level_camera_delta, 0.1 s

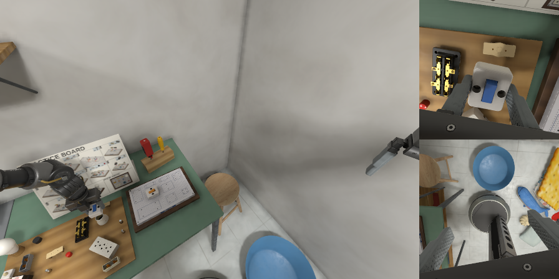R 404 289 171, 0 100 0, 76 0 -66, 110. L -530 742 318, 0 100 0, 91 0 43, 50. Base. Head 1 43. Camera 834, 0 69 73, 100 0 0

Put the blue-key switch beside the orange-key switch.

R500500500500500500500 L554494526500530499490 B500500500
